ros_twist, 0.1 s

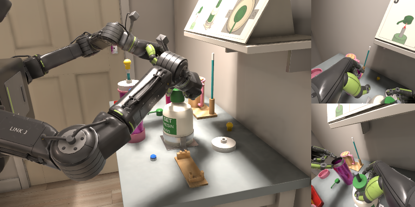R 606 -69 184, -18 72 -67, 97 23 -1, 36, tips 15 12 124, 16 82 126, 6 43 74, -10 40 63, -21 39 59. L 602 53 247, 52 -53 -67, -72 -69 -1, 24, tips 15 -20 124, 15 -75 125, 6 -43 74, -10 -40 66, -21 -39 60. Base. Camera 382 -857 446, 17 92 -34, 98 -20 -5

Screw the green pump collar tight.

right_twist: {linear: {x: 0.001, y: 0.000, z: 0.010}, angular: {x: 0.02, y: 0.03, z: 0.78}}
right_gripper: {position: 0.036}
right_thumb: {thumb_x: 0.000, thumb_y: 0.000, thumb_z: 0.000}
right_index: {index_x: 0.000, index_y: 0.000, index_z: 0.000}
right_middle: {middle_x: 0.000, middle_y: 0.000, middle_z: 0.000}
right_ring: {ring_x: 0.000, ring_y: 0.000, ring_z: 0.000}
right_little: {little_x: 0.000, little_y: 0.000, little_z: 0.000}
left_twist: {linear: {x: 0.003, y: 0.001, z: -0.002}, angular: {x: 0.00, y: 0.00, z: 0.00}}
left_gripper: {position: 0.024}
left_thumb: {thumb_x: 0.000, thumb_y: 0.000, thumb_z: 0.000}
left_index: {index_x: 0.000, index_y: 0.000, index_z: 0.000}
left_middle: {middle_x: 0.000, middle_y: 0.000, middle_z: 0.000}
left_ring: {ring_x: 0.000, ring_y: 0.000, ring_z: 0.000}
left_little: {little_x: 0.000, little_y: 0.000, little_z: 0.000}
cmd_vel: {linear: {x: 0.000, y: 0.000}, angular: {z: 0.00}}
